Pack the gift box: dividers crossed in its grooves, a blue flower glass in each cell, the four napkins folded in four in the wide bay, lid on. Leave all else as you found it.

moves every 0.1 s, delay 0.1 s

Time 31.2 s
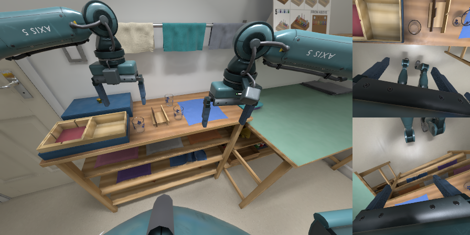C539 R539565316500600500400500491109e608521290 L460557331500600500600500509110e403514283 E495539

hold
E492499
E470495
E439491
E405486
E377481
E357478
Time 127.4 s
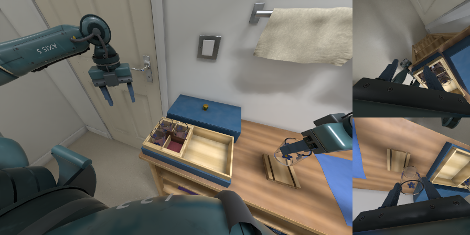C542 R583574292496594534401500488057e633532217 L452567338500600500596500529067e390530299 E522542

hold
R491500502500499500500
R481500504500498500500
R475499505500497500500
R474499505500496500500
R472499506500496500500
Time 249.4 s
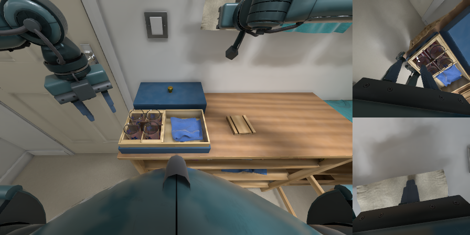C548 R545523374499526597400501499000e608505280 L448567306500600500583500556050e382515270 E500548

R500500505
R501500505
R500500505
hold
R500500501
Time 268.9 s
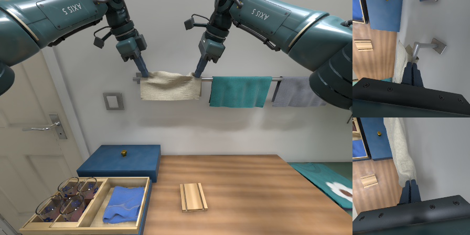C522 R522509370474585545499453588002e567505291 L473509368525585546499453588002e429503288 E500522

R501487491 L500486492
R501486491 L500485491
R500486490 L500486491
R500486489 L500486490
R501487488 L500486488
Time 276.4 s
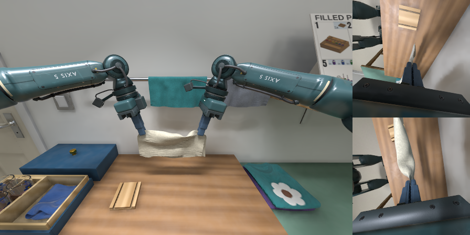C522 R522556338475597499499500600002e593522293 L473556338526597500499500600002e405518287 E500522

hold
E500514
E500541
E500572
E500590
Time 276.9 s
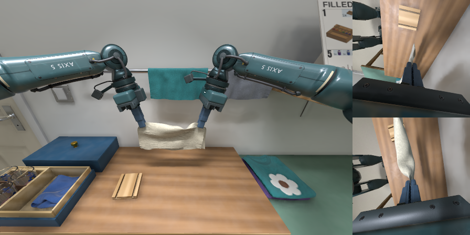C527 R522554338475597499499500600002e593520293 L473554338526597500499500600002e405516287 E500527

E500587
E500562
hold
hold
hold
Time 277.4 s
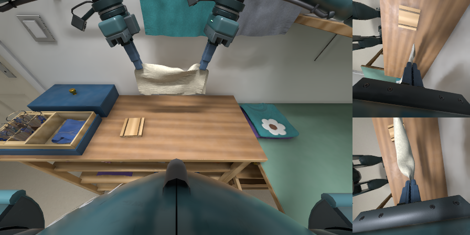C548 R523545340475597500499500600002e593511295 L473545340526597500499500600002e405507289 E500548

hold
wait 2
R503506500 L502506500
R505513501 L505513501
R507517501 L507517502
R508519501 L507519502
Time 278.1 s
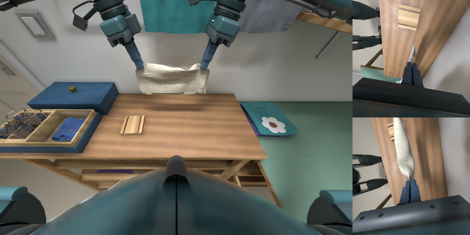C548 R524548340475597500499500600002e594513295 L474548340526597500499500600002e405507290 E500548

R509521501 L507520502
R509522502500501500500 L508522502
R509522502 L508522502
R510523501 L508523502500501500500
R510523501 L508523502
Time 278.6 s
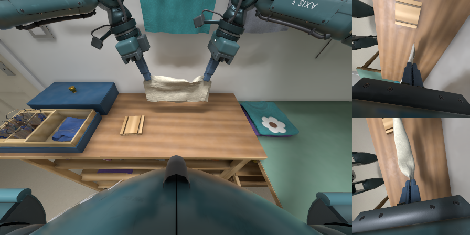C548 R528559341475597500500500600002e599518294 L478559341526597500499500600002e406512293 E500548

R510522502 L508522502
R509521501500500501500 L508521501
R508520501 L507520501e505503504
R507517501 L506517502e505503504
R506514501500501500500 L505514502
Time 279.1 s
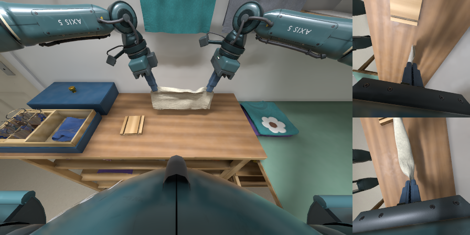C548 R533570342474597500500500600002e604524293 L483571342526597500500500600002e409516296 E500548

R503509501 L503508501
hold
L500500500
hold
hold
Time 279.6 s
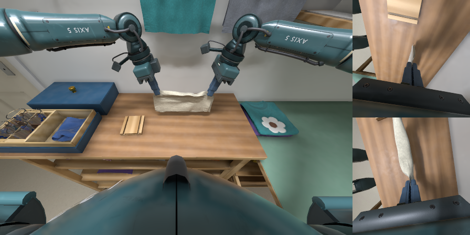C548 R535575342474597500501500600002e605526292 L484574343526597500500500600002e410517297 E500548

hold
R501503498 L499504498
R501508497501499500500 L499508497501500500500
R501511496 L499511497
R500511496501500500500e504500497 L500511496501500500500
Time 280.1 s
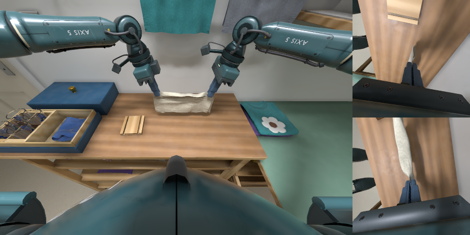C548 R535576342474597501500499600002e606527292 L484576342526597501500499600002e409518297 E500548

R500512495502500499500 L500512495501500500500
R500512494 L499512494502500500500
R501512493502500500500 L499512493503500500500
R501511492503500500500 L500511492503500501500
R500511489504500500500 L500511490503500501500
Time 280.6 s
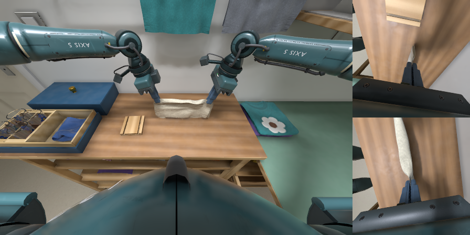C548 R535583339474597504500496600002e608528290 L484583339526596504500496600002e407519296 E500548

R500511488504500500500 L500511489504500500500
R500511488504500500500 L499510488504500500500
R500510488504500500500 L500510487504500500500
R500510487504500500500 L500511487504500500500
R500511487504500500500 L500511487504500500500
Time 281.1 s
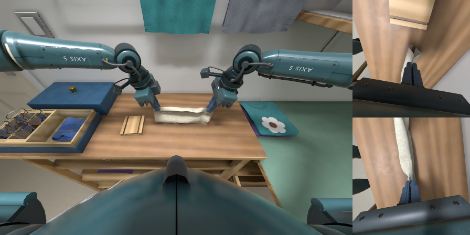C548 R535588333474596511500488599002e613530287 L484588333526596511500489599002e404520294 E500548

R500511487504500500500 L500511487504500500500
R500511487505500500500 L500511487505500500500
R501511487505500500500 L500511487505500500500e497498497
R500511487505500500500 L500511487505500500500e498498498
R500510487505500500500 L500510487505500500500e499501499
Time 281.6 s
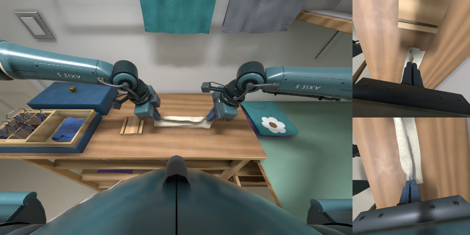C548 R535594326474595520500480598002e617533283 L484594326526595519500480598002e401520293 E500548

R500510487505500500500 L500510487505500500500e498501499
R500510487504500500500 L500510488505500500500
R500510488504500500500 L500510488505500500500
R500509488505500500500 L500510488504500500500
R500509488505500500500 L499510488504500501500
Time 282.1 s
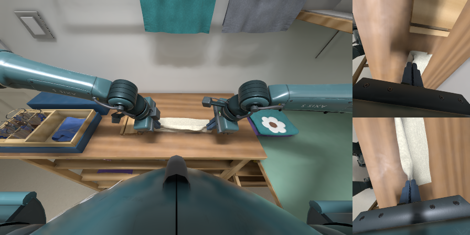C548 R535600319474593528500472596002e619535280 L484600319526592528500471596002e400521292 E500548

R501509489504500500500 L499509489504500501500
R500508490503500500500e502502498 L500508489503500500500
R500507490502500500500 L500507490502500500500
R500506490502500499500 L500507490502500500500
R500506490502500500500 L500506490502500500500
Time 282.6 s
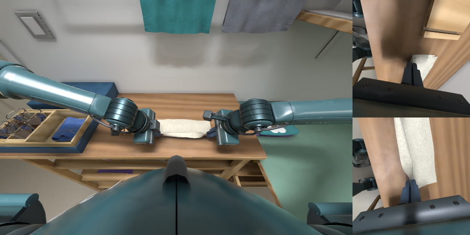C548 R535604313474590534500465594002e621538279 L484604313526590534500465594002e400524293 E500548

R500505492 L500505492502500500500
R500503495501500500500 L500503495
hold
L500500500
hold
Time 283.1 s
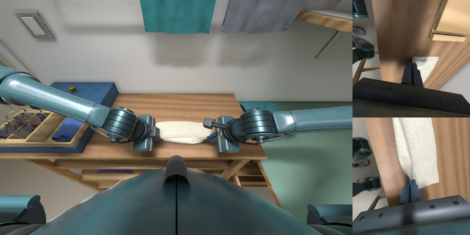C548 R535606310474590536500463593002e621540278 L484606310526590536500463593002e401527294 E500548

hold
R500498497500500500516 L500499497500500500516
R500497494 L500498494
R500498495 L500498495
hold
hold
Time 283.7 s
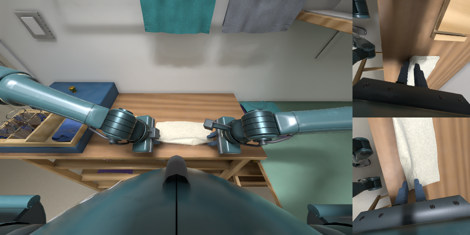C548 R535605308474590536500463593018e622540278 L484606308526590536500463593018e400527294 E500548

R507499500 L494498500
R513498500 L488497500e489494490
R515496499 L486495500
R515495500 L487493500
R515492502 L488491500
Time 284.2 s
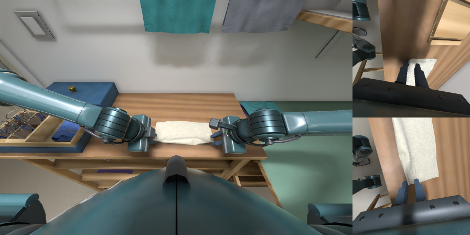C548 R539604308474590536500463593018e625539273 L480604308526590536500463593018e397525291 E500548

R514490503 L490489501
R512487504 L492486502
R509485505 L494484501500501500500
R507486506499503500500 L495485501500503501500
R505489507497507499500 L496487501500505502500
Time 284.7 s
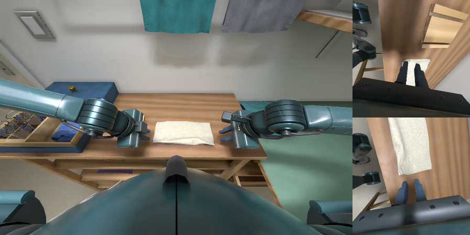C548 R546598310474590536500463593018e630537264 L475598309526590536501463593018e390521284 E500548

R504494507495511499500e495491510 L497491501500508504500
R502497507495513499503 L499495501501511506503
R501499507494514499500 L499497500501513506500
R501499508494515499500 L499498500500513506500
R500499507494515499500 L499498500500513506500e503490499
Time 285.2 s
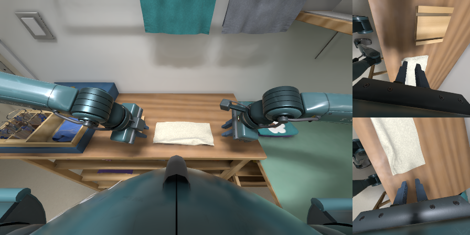C548 R548596313482593533518470594021e627534269 L473594309525591533519462591021e390517282 E500548

R501499507494515499500 L499498500501514506500
R501499507494516500500 L499497500501514506500
R500499507494516500503e490493513 L498497501501514507503
R500500507493515499500 L499498501501514507500
R501499508493515499504 L499498500501514506500
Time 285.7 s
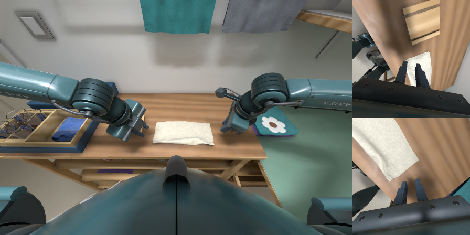C548 R548595317491596526544481587021e622532276 L473592309522594528546465582024e392513281 E500548

R501499507493516499500 L499498500500514506500
R500499507494516499500 L498497500500514506500
R500499507494516499500 L498497500501514507500
R500499507494515499500 L498497500501513507503
R500499506494515499500 L499498501501513506500e507494502
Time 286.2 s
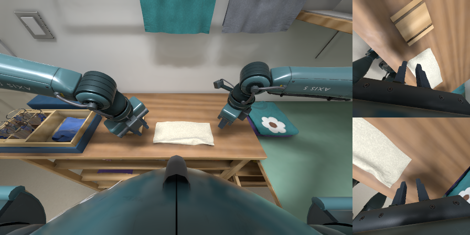C548 R549594321499599515568490573025e617530282 L472591309517596524569471566024e394511282 E500548

R500499506494515500503 L499498501501514506500
R500498507494515500500 L499497500501514506500
R500499507494515499500 L499497500500513506503
R499499506494514499500 L498498501500513506500
R499499506494514499500 L498498501501513506500
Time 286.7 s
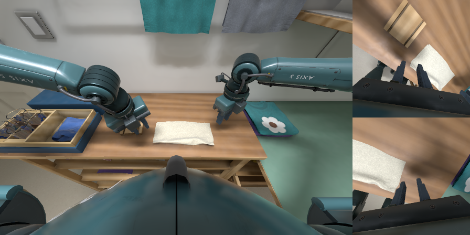C548 R548594324503600503586496552028e612529287 L471589310512597521586479546030e396508283 E500548

R500498506494514499500e491495507 L499498500501512506500
R500499506494514499503 L499498500500511505500
R499499506495513500500 L498498501500511505500
R499499505495512500500 L498498501501511505503
R499498505495512499500 L499498500501511505500e506494501
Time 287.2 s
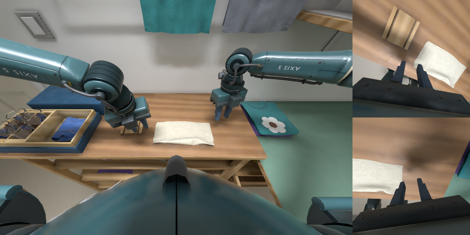C548 R548593327503600491596500528031e608528291 L470588310506598520596489526030e398507284 E500548

R500499505495511499500 L499498500501510505500
R500500505496510499500 L499498501500509504500
R499499504496510500503 L499498501500509504500
R499499504496510500500 L499498500500509504500
R499499503497508500500 L499498500501508504500
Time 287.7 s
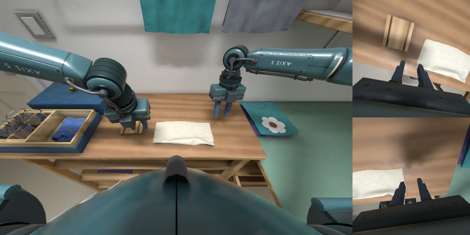C548 R548592330501598482600500508032e605529293 L470587310502598520600497507033e400505285 E500548

R500499502498505499500
hold
R500500500500500500500
hold
hold
L507502500500500500503
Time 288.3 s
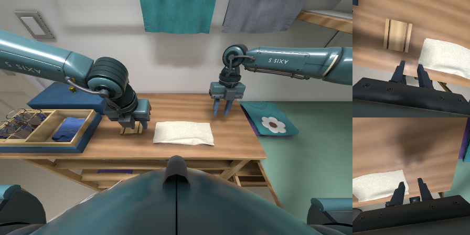C548 R547592331500598479600500500034e604529294 L469587310500598521600500500033e401504285 E500548

L514504500
L518504500
L519504499
L521505499e522497512
L523505499499500499503e524498512
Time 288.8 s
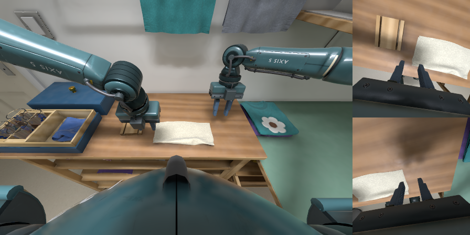C548 R548592331500598479600500500034e604529294 L477589310500598521600501500036e408504290 E500548

L524505499
L525506499
L526506499
L526506499500500500503
L526506499
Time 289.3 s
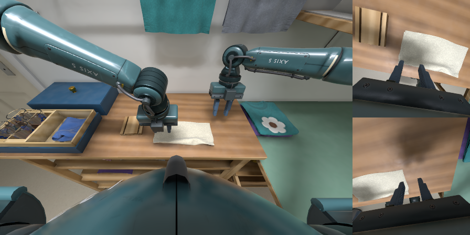C548 R548592331500598479600500500034e604529294 L491592309500598520600500500042e422504296 E500548

L526506499
L527506499
L527507499500500500503e528503506
L525508500e527505505
L523510500e525505504
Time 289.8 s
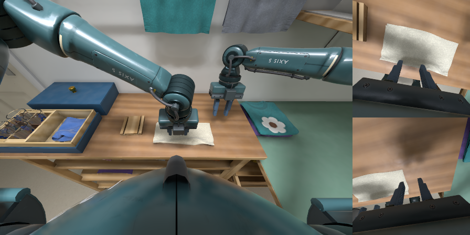C548 R548592331500598479600500500034e604529294 L505595309500598520600500500045e437506301 E500548

L520512500e522508504
L518514499
L514515499
L511515500
L506515500
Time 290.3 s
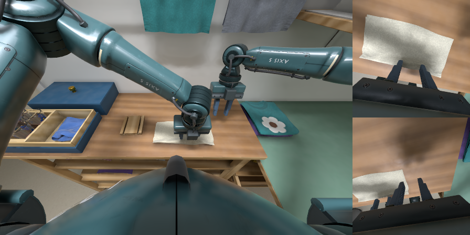C548 R547592331500598479600500500034e604529294 L514602309500598520600500500045e449511303 E500548

L503514499
L501509500
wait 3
L500500500
L500501500
L500502500
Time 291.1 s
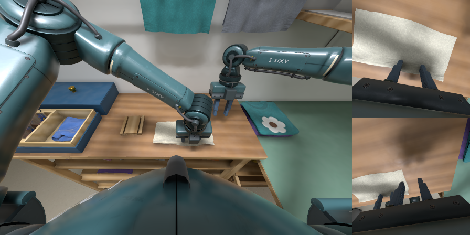C548 R548592331500598479600500500034e604529294 L516607309500598520600500500045e452514304 E500548

L500503500
L500502501
L500502501
L500502501
L500502500
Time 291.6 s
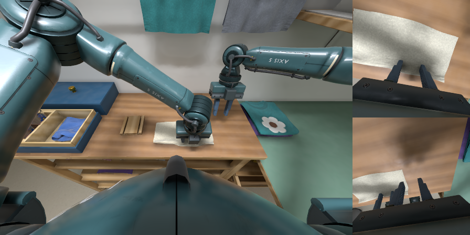C548 R548592331500598479600500500034e604529294 L516608309500598520600500500045e452515305 E500548

L500502500
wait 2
R498503500 L500495501
R495505500500500501497 L502488501500500500497
R493507499 L507486500
R493507498500500501500 L513488500500500501494
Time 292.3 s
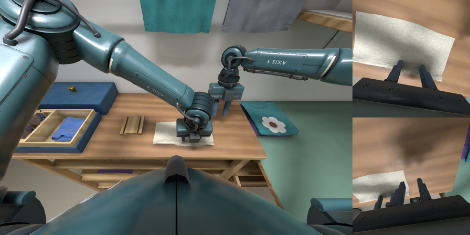C548 R546593331499598479600501500031e604530294 L516605309500598520600500500042e451514304 E500548

R492508498500500502500 L520492500
R492509499 L525495500500500501496
R492509499501500502500 L527496500500501501500
R492509498 L527496500501501501497
R493509498 L525497501501500501500
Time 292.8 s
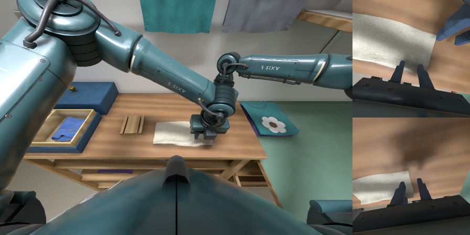C548 R542598330496598479600504500031e602532296 L528602309498598520600502499032e460514303 E500548

R493509498 L524498501500500501500
R495508498 L519501502500500501500
R496506498 L515505502
L508505501
R499501499
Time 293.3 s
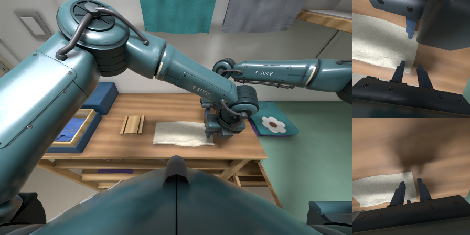C548 R539602329496598480600504500031e601534297 L539602310496598521600504499032e471518301 E500548

L500500500
hold
hold
R499505500 L499504501
R497510499499501500503 L498509502500500499503
R496512498499501499500 L497511503
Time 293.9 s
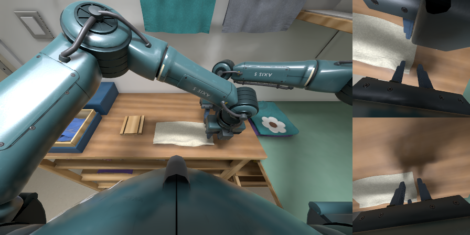C548 R539603329496598480600504500031e601534297 L539604310497598521600504499033e472519301 E500548

R496510499 L497510502
R498506499 L499506501
hold
hold
hold
hold
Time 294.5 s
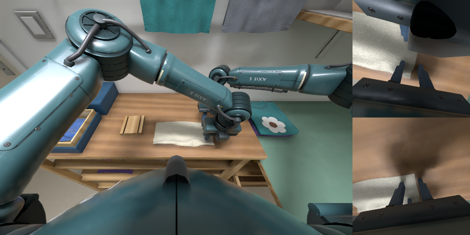C548 R537607328497598479600503499034e599536298 L538607311497598521600503499035e471521302 E500548

hold
R500501500
R500502500 L500501500
R500503500 L500502500
R500503499 L500503501
R500503499 L499503501
R500503499 L499503500
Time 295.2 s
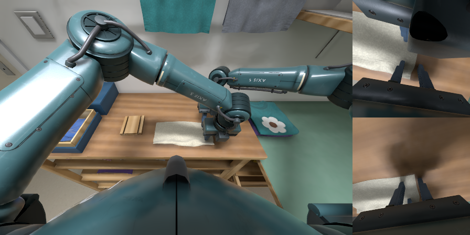C548 R537608328497598479600503499034e599537298 L538608311497598521600503499035e471521302 E500548

R500504499 L500503500
R500504499
L500502501
L500503501
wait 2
R500503499
R499503499 L500502501
R498503499
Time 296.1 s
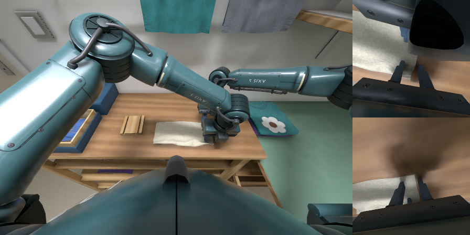C548 R537608328496598479600503499034e599537298 L538609311497598521600503499035e472522302 E500548

R497503500
R497503500
R498503499
R498503499
hold
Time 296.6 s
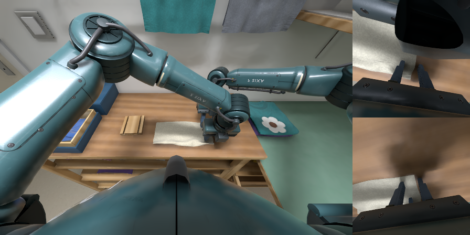C548 R536608328497598479600503499034e599537299 L538609311497598521600503499035e472522302 E500548

hold
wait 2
R498503500 L499503501
R497503500
R497503499 L499502501
R498503499
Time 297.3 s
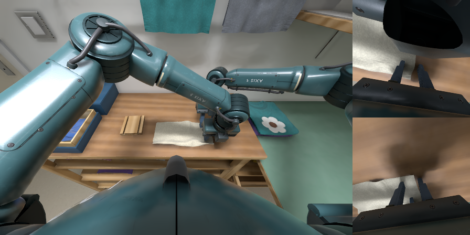C548 R535608328497598479600503499034e598537299 L538609311497598521600503499035e471522302 E500548

hold
hold
L499503501
hold
hold
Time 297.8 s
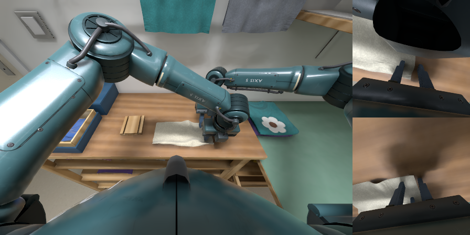C548 R535608328497598479600503499034e598537299 L538609311497598521600503499035e471522302 E500548

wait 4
R500503500500500501500 L499503500500500501500
R499504500500500501497 L498503500500500501496
R499504499499500501500 L498503501500500501500
R497503499499500501494 L497503501500500501494
hold
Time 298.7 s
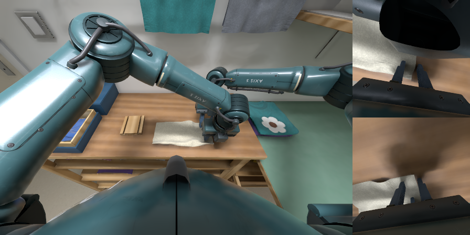C548 R535608328496598479600504499032e598537299 L537609311496598521600504499031e472522302 E500548

R497504499500500501495 L497503500500500501496
R497504500
R497504500499500501496 L497503500500500501496
L496503500
R497504499500499501497 L497503501500500501495
